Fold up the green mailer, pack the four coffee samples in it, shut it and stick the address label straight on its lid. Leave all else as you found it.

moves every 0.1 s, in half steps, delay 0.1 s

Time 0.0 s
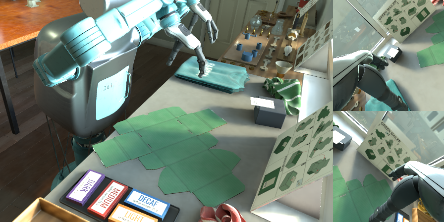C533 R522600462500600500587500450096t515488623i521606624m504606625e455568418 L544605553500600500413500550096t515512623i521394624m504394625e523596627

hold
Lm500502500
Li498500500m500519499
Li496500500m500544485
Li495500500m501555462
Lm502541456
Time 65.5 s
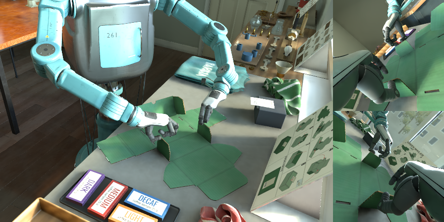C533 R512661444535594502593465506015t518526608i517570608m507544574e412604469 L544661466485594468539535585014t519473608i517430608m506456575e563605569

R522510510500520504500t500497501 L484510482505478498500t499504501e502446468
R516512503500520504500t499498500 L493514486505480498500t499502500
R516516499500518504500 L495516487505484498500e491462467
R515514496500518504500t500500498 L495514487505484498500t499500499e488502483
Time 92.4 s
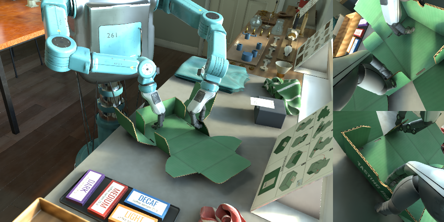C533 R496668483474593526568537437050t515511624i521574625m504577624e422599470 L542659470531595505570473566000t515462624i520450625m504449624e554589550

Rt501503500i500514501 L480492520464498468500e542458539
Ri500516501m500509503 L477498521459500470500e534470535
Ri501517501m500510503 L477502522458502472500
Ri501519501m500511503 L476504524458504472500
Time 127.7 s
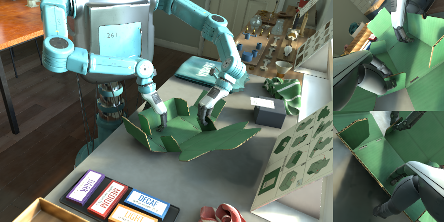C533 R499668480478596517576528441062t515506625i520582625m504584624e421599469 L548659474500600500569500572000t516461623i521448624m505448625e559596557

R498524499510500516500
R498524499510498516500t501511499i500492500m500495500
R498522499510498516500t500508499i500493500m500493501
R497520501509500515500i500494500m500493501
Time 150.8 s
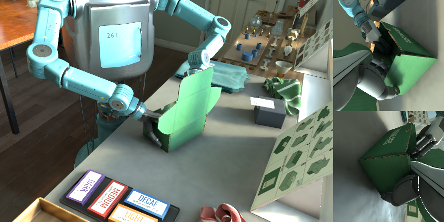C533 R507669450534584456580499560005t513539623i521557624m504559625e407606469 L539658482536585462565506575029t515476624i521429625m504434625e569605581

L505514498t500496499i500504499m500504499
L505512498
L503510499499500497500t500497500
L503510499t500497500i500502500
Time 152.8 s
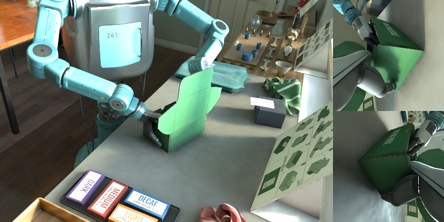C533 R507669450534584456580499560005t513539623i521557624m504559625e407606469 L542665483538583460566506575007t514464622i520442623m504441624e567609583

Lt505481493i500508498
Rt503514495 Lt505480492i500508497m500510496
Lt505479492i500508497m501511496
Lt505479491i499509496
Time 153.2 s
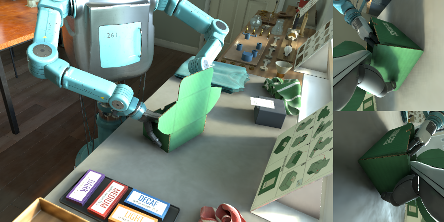C533 R507669450534583456580499560005t514538623i521557624m504559625e407606469 L542666483539583460566506575005t514463622i521444623m504442625e567609583

Lt506478491
Lt506477490m500511495
hold
Lt506476489i500510496m500512494
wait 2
L499518497t506479491i500508497m500510496
L499526497t506484494i500504498m500508496
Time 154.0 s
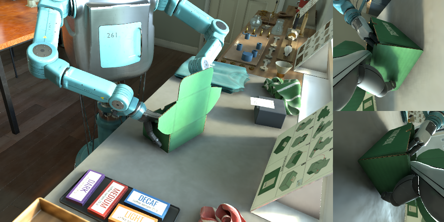C533 R507669450534583456580499560005t514538623i521557624m504559625e407606469 L542666483539583460566506575003t514462622i520444623m504443625e567609583

L499532497t506488496i500501500m500507497
L501538498t503490497i500502499m501505498
L501534498t502492498i500501500m501504499
L500534500t502493498
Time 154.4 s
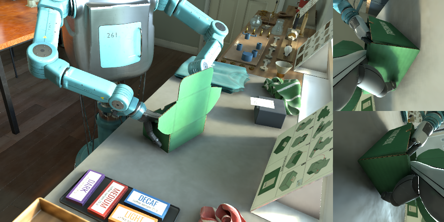C533 R507669450534583456580499560005t514539623i521557624m504559625e407606469 L542668483538583460566506575005t514464623i520444623m504443624e567610583

L501534498500500500500t503493498i500499500m500503499
Lt503493498
Lt503493498
Lt503494499i500499501
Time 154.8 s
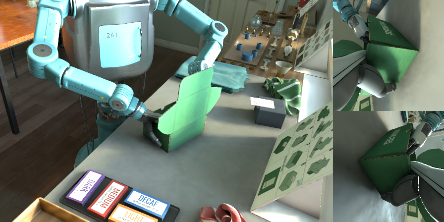C533 R507669450534583456580499560005t514538623i521557624m504559625e407606469 L541669483537584461565507576006t513466623i520444623m504444624e566611582

Li500499501m500502500
hold
hold
L504526500
Rt503511496i500496498m500495498 L504524500500500496500t504492498m501502499
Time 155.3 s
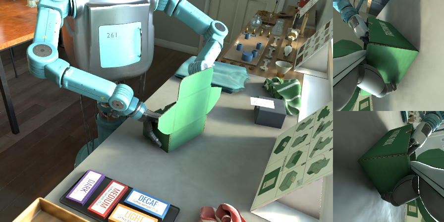C533 R507669450534583456580499560005t514538623i521557624m504559625e407606469 L541669483537584461565507576008t512467624i520443624m504444625e566610582

R500504496502496496500t501504499i500499500m500498500 L504516500501498492500t504486495i500504498m501504498
R501500494505494494500t500499500i500501500m500501500 L505506498504496491500t504485495i500505498
R501500494505496494500t500499500i500501500m500501500 L503506497503496493500t504485495i500506498m500507497
Rt500498500i500502500m500502500 Lm500508497
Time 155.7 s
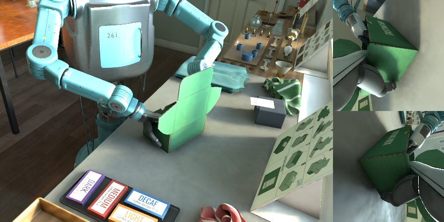C533 R507669449536584459579496562008t514537624i521558624m504560625e407607469 L542669483540584464564502577005t514464623i521444623m504443625e566610581

R499500497t500498500i500503500m500502500
Rt500493500i500506501m500506500
Rt501492501i500507501 Lt503486495
R497496501i500505501
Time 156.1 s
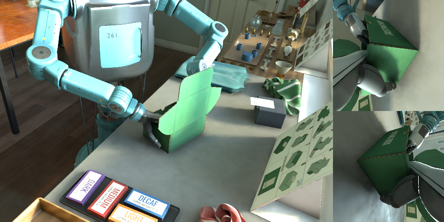C533 R507668449537584459578495562016t514532624i521563625m504564625e406608469 L542669483541584464564502577004t514464623i521445623m504444625e566611581

R488468512504500502500m500502500
R476436524508500506500t501498500
R473420531511498509500e468442479
R473418531511498509500
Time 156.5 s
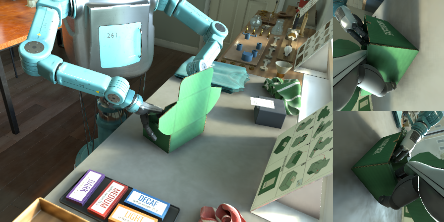C533 R503657453534587463579496562025t515527624i521567625m504567625e401600466 L542669483541584464564502577004t514464623i521445623m504444625e566611581

R473418531511500509500
R473420530512502508500
R485430524513514501500i500501500
R497440516511526494500
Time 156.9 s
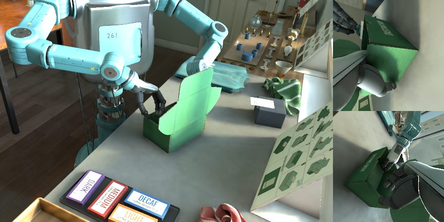C533 R498643459529590468580495560025t515527624i521567625m504567625e396592464 L542669483541584464564502577004t514464623i521445623m504444625e566611581

R503446512512532488500
R503448512510532487500e480478500
R503448512510532487500e485480500
R503448512510532487500
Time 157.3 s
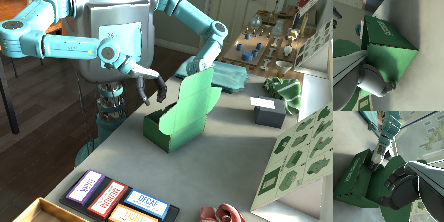C533 R498631462529590468591484539026t515527624i521568625m504567625e392587464 L542669483541584464564502577004t514464623i521445623m504444625e566611581

R503448512512534488500 Lt502486495
R506448511513534486500
R509448509511532485500
R512450508510532487500
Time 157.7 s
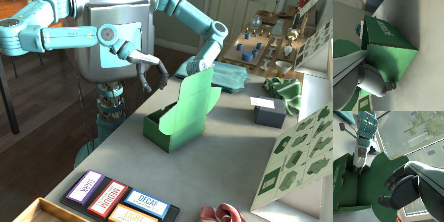C533 R499619465530590469595473514026t515527624i521568625m504567625e390586464 L542669483541584464564502577004t513464623i521445623m504444625e566611581

R517450506510534487500
R523452504510534487500
R528454502510534487500
R530454501510532487500e545488498
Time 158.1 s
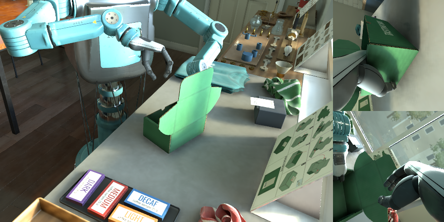C533 R503607466531589468592463485026t515527624i521568625m504567625e397586463 L542669483541584465564502577004t513464623i521445623m504444625e566611581

R533458500510532487500
R537462497510534487500
R542466495510534487500
R544468491510532487500
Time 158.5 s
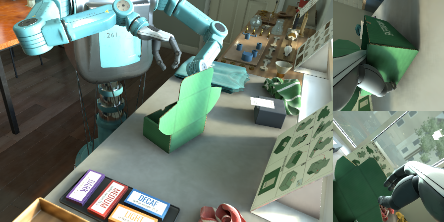C533 R510600465532589467583457463026t515527624i521568625m504567625e406584464 L542669483541584465564502577004t513464623i521445623m504444625e566610581

R546472490510532487500
R549474489509532489500
R554476487507528490500
R559484485506522492500
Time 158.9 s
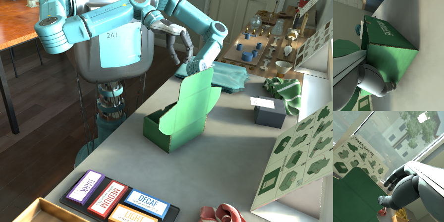C533 R520593463532589467568454442026t515527624i521568625m504567625e420582466 L542669483541584465564502577004t513464623i521445623m504444625e566610581

R556516484502512495500e546502519
R546544481501504498500e529514513
R529554485 Lt501486496m500508496
R513550491
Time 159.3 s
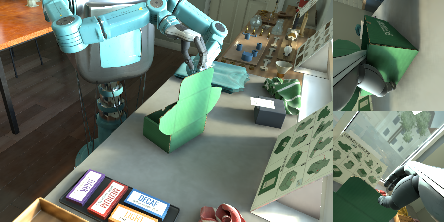C533 R531599459531589466561454436026t515527624i521568625m504567625e432584471 L542669483541584465564502577004t513464623i521445623m504444625e566611581

R505538494
R502528495
R503516497
hold
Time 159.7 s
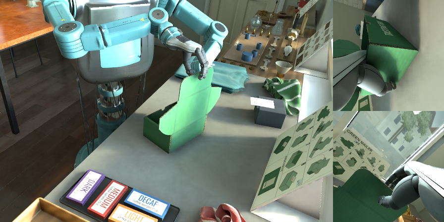C533 R532605458532589466561454436026t515527624i521568625m504567625e431588471 L542669483541584465564502577004t513464624i521445623m504444625e566610581

hold
Rt500502500i500497500m500497500
Rt500504500i500495500m500495500
Rt500504500m500495500
Rt500504500i500495500m500495500
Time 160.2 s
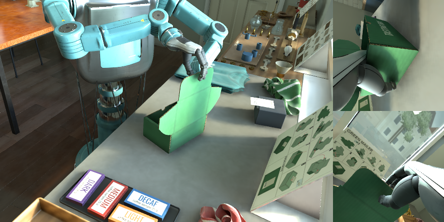C533 R532605458532589466561454436018t515530624i521563625m504563626e432588471 L542669483541584465564502577004t513464624i521445623m504444625e566610581

Rt500504500i500495500m500495500
Ri500495500m500495500
Rt500504500i500495500m500494500
Rt500504500i500495500m500494500
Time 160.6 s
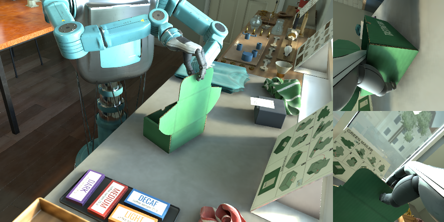C533 R532605458532589466561454436008t516534624i521558626m504557626e432588471 L542669483541584465564502577004t513464624i521445623m504444625e566610581

Rt500504500i500494500m500494500
Rt500504500i500494500m500495500
Rt500502499i500498499m500498499
Rt501510497i500494497m500498498
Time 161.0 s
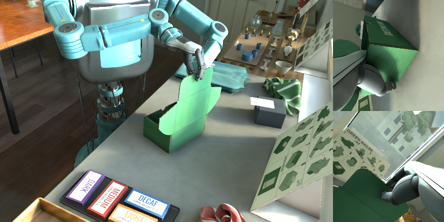C533 R532605458532589466561454436003t515536625i521554627m504552626e432588471 L542669483541584465564502577004t513464624i521445623m504444625e566610581

Rt501517494i499490495m500496497
Rt502518493i499490496m500495497
Rt502518493i499490496m500493497
hold
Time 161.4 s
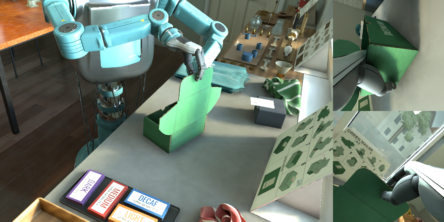C533 R532605458531589466561454436000t516538624i521552625m504553625e432588471 L542669483541584465564502577004t513464624i521445623m504444625e566610581

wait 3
R501498498
hold
hold
R492500507489500491500
R482504516479500479500
R477508522476500476500
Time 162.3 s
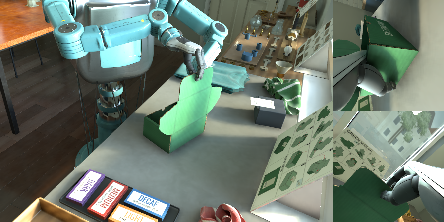C533 R531605459533587464560451437000t515538624i521552625m504552626e431589471 L542669483541584465564502577004t513464624i521445623m503444625e566610581

R477512522477500478500e476530496
R480516520477502478500e478528499
R483518519477500478500
R484522517479500479500
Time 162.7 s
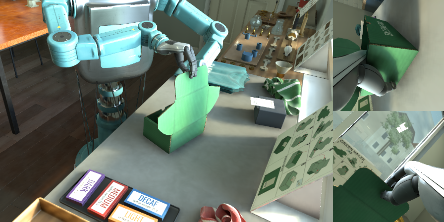C533 R527606464549570448548429449000t516538624i521552625m504552626e424597470 L542669483541584465564501577004t513464624i521445623m503444625e566610581

R484528517479500479500
R483540519477500478500
R482552520478500481500t501516494i499489495m501492496
R486558516481500485500e492544514
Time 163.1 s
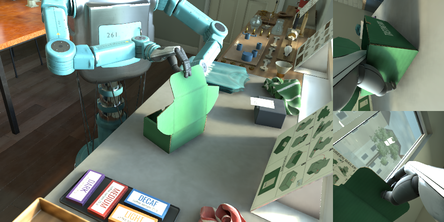C533 R523610468559551438535414463000t515541623i521553625m503554626e420607472 L542669483541584465564501577004t513464624i521445623m503444625e566610581

R491562509484500486500t501512496i499487495m501490495e495538515
R496564505488500488500e499536517
R499562502489500491500t501511496i500491497m501493497
R500548500494500495500t500505498i500498499m500499499
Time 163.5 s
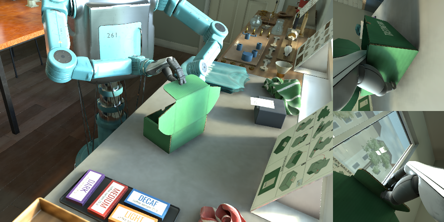C533 R521619470564538433527408472000t515538624i521552625m503552625e419612474 L542669483541584465564501577004t513464624i521445623m503444625e566610581

R502534501t500502499i500502500m500501500
R502526501t500502499i499502500m500501500
R501520498t500501499i499501499m500500499
R500520500t500501499i500500499m500500499
